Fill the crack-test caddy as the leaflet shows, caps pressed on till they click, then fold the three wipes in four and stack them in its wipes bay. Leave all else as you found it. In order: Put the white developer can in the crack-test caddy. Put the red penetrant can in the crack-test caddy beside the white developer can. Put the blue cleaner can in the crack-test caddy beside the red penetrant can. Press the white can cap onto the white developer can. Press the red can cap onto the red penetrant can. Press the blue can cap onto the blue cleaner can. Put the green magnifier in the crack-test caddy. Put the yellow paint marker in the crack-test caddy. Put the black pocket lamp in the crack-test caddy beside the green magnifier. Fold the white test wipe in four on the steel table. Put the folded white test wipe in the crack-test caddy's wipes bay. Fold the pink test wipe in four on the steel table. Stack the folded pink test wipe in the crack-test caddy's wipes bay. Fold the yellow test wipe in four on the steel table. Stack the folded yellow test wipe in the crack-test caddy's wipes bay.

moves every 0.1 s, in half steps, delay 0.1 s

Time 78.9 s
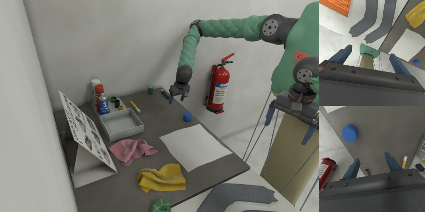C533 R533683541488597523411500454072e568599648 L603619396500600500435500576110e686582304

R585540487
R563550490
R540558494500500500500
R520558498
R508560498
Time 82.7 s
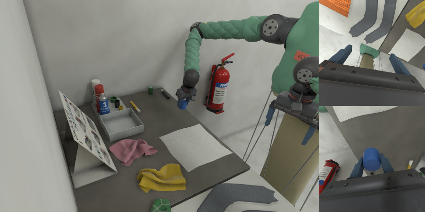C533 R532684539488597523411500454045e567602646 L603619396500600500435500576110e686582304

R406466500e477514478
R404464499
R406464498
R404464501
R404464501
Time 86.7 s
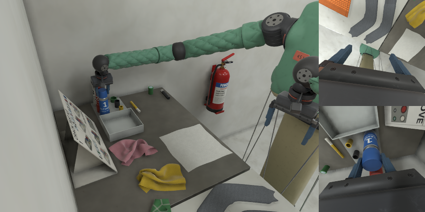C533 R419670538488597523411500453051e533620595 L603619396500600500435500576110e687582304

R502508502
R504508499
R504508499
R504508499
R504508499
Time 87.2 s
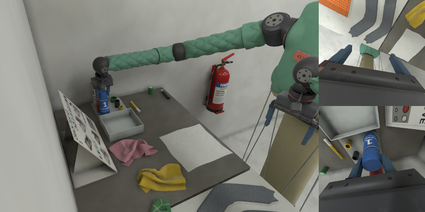C533 R419673539488597523411500454051e533621594 L603619396500600500435500576110e687582304

R504512499
R502518500500500500500
R502520500
hold
hold
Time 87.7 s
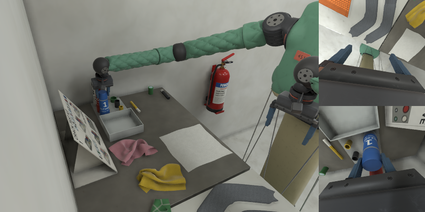C533 R419673538488597523411500454051e533621594 L603619396500600500435500576110e686582304

hold
R504516501
R504510501
R504504501
R504498501
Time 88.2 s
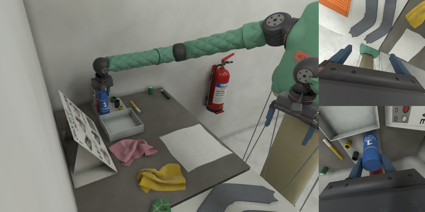C533 R419673538488597523411500454051e533621594 L603619396500600500435500576110e686582304

R504492501e491494487
R504488501
R504486501
hold
hold
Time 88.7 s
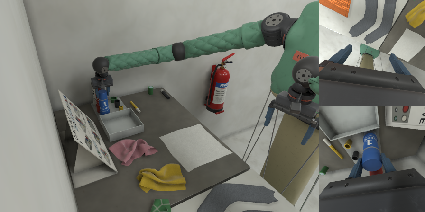C533 R419672539488597523411500453051e533620595 L603619396500600500435500576110e687582304

hold
hold
hold
R502502500
R504506499
R504504499
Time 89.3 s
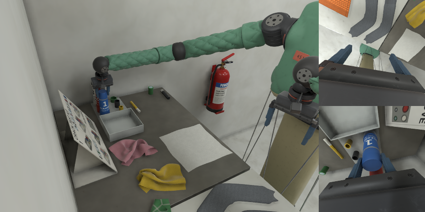C533 R419673539488597523411500454051e533620595 L603619396500600500435500576110e687582304

hold
hold
hold
R504498499
hold
R504496499500500500504
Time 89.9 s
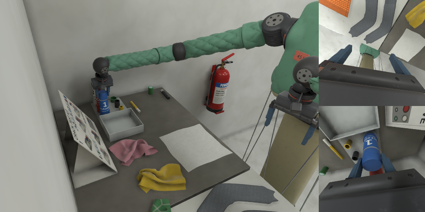C533 R419673539488597523411500454051e533620595 L603619396500600500435500576110e686582304

hold
R504494499500500500519
hold
hold
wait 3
R504472499
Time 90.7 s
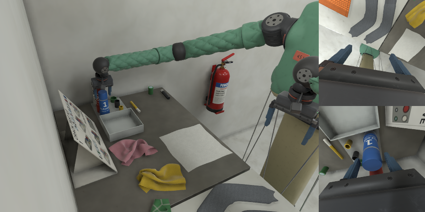C533 R419673539488597523411500454070e533620595 L603619396500600500435500576110e687582304

R504450501
R515430513
R530428529
R551448551
R570482568e537484576
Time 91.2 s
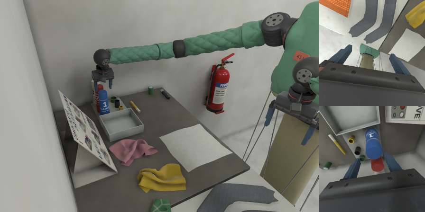C533 R423659543488597523411500453070e536616604 L603619396500600500435500576110e686582304

R577502579
R577508581
R577514579
R574516577
R573522581
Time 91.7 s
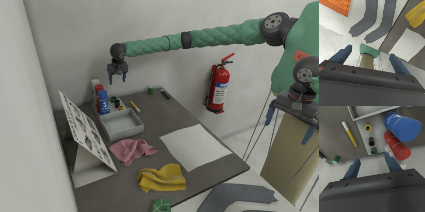C533 R442661563488596523412500453070e551607630 L603619396500600500435500576110e687582304

R571526580500500500497
R569530582e547438564
R569532580e544428557
R569532580
R568532578
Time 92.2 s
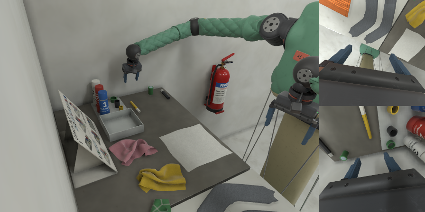C533 R459669584487596523412500453067e566586649 L603619396500600500435500576110e687582304

R567532579
R567532579500502498496
R566532577
R567534579
R563538573
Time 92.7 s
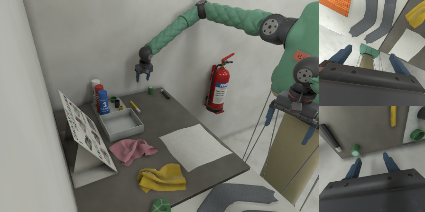C533 R476679605488596524411500454063e575562656 L603619396500600500435500576110e687582304

R558548568
R542554547
R523556526
R512562510
R504558501
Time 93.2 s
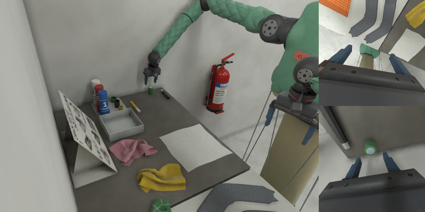C533 R487693617489597523411501454063e575560656 L603619396500600500435500576110e687582304

R502548498
R502532500
R504516499
hold
hold
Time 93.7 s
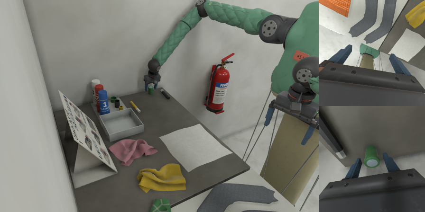C533 R487704618489597523411501454063e574566656 L603619396500600500435500576110e687582304

hold
R502496500500500500495
hold
R502496500500500500495
hold
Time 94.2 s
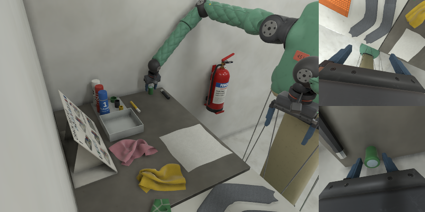C533 R487704617489597523411501454053e574567656 L603619396500600500435500576110e687582304

R504496499500500502495
hold
R504496499500500500495
hold
R502496500500500500495
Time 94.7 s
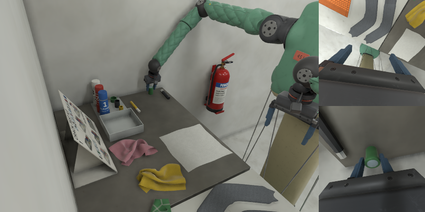C533 R487704617488597523411500454043e574566656 L603619396500600500435500576110e687582304

hold
R502496500500500500495
hold
R504496499500500500495
hold
R502496500500500502504
hold
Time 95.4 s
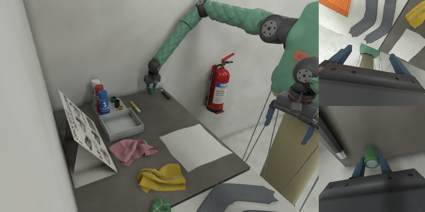C533 R487704617488597523411500454038e574566656 L603619396500600500435500576110e687582304

hold
R504476501
R502452500
R493426495
R483418487
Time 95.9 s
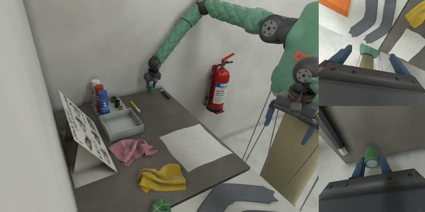C533 R486696617488596523411500454038e575560656 L603619396500600500435500576110e687582304

R456434474
R429460463
R418486457
R411494454
R415498454
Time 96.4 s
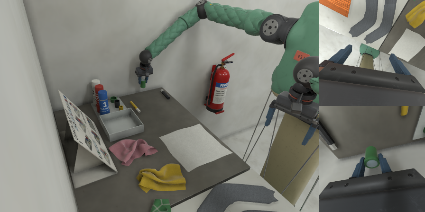C533 R468687608489597523411501454038e571575654 L602619396500600500435500576110e686582304

R415496452
R415494452
R415494452e448610435
R417494453500498502500
R413494452
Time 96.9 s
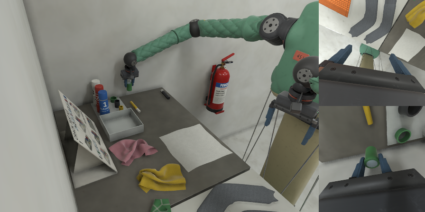C533 R446686596489597523411500454038e561600641 L603619396500600500435500576110e687582304

R413498452
R417498453
R431506461
R449514471
R475520485
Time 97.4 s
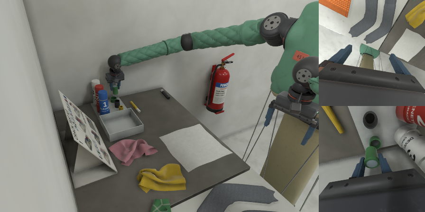C533 R426689586489597523411501454038e548616622 L602619396500600500435500576110e687582304

R493522495
R502522502
R502516502
hold
hold
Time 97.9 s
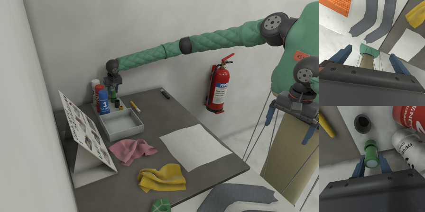C533 R424694585488597523412500453038e547619619 L603619396500600500435500576110e687582304

hold
R504496499
hold
R506498499
R506500499
R504502499
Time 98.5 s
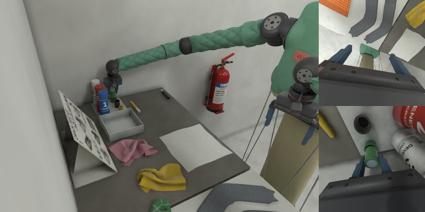C533 R424695585488597523412500453038e547619619 L603619396500600500435500576110e687582304

R502504500
R502506500
R504504499
R504500501
hold
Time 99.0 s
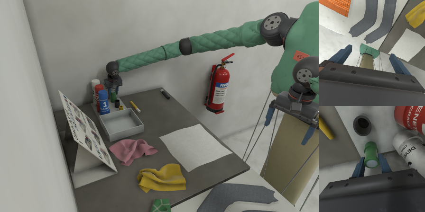C533 R424697585488597523412500453038e547620619 L603619396500600500435500576110e687582304

hold
hold
R504498499
R504502499
R504508499
R504512499
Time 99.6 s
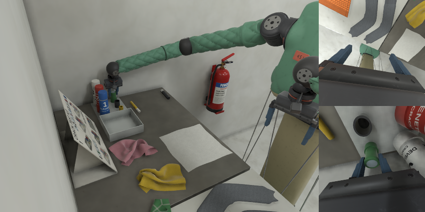C533 R424698585488597523412500453038e548620618 L603619396500600500435500576110e687582304

R504514499
R504514499
R504510499
R504506499
hold
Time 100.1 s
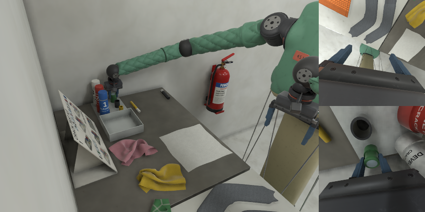C533 R424702585488597523411500453038e547622617 L603619396500600500435500576110e687582304

hold
hold
R504500499
R504494499
hold
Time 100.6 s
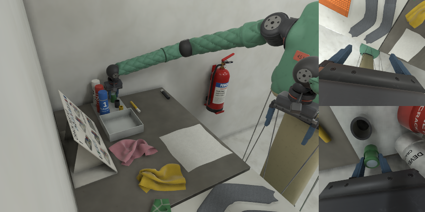C533 R424702585488597523412500453038e547622617 L603619396500600500435500576110e687582304

R506494499500500500518
hold
hold
hold
hold
